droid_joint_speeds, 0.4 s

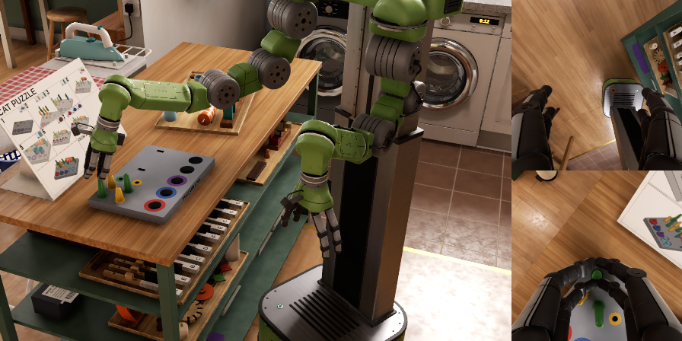R joints 5 28 40 39 141 107 -112, 711 -271 105, 33 -12 -94, -31 -95 1, 0, tips 18 -8 146, 18 5 146, -18 8 146, -18 -7 146. L joints 18 -33 94 56 74 -164 146, 422 311 127, 0 0 -100, 0 -100 0, 126, tips 18 74 147, 18 -74 147, -18 -74 147, -18 74 147. Torso joints 730. Base. Camera 1209 1157 1016, -51 -68 -53, -81 59 1

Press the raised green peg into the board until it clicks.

[0.02, -0.05, 0.25, 0.04, -0.16, 0.31, -0.15, 0.66, 0.000, -0.052, 0.004, 0.000, 0.060, 0.004, 0.000, 0.060, 0.006, 0.000, -0.059, 0.004, 0.02, -0.05, 0.02, 0.04, 0.01, -0.01, -0.01, 0.00, 0.000, 0.000, 0.000, 0.000, 0.000, 0.000, 0.000, 0.000, 0.000, 0.000, 0.000, 0.000, 0.001, 0.000, 0.000, 0.000]
